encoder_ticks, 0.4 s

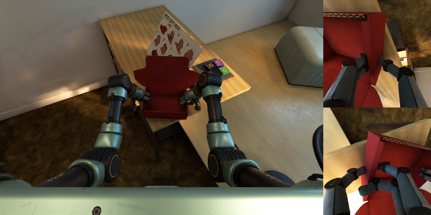R joints 22 -6 80 14 -93 -99, 566 -115 872, 15 34 -93, -24 92 30, 2, tips 0 -31 139, 12 -3 134, -12 -20 96. L joints 22 -9 78 10 -83 -91, 597 94 869, 28 -34 -90, 11 94 -32, 4, tips 0 11 145, 12 -10 147, -12 -11 146. Torso joints 785. Base. Head 0 57. Camera 119 2 1533, 54 0 -84, 0 -100 0
2300,1978,2962,2204,990,924,2,0,-31,139,12,-3,134,-12,-20,96,2299,1943,2935,2167,1105,1008,4,0,11,145,12,-10,147,-12,-11,146,785,0,0,2048,2048,2699

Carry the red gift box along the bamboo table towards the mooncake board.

2306,1991,2900,2220,1029,910,0,0,-25,138,12,-17,124,-12,-28,94,2308,1945,2920,2169,1111,1008,0,0,-8,136,12,8,138,-12,9,136,783,0,0,2048,2049,2698
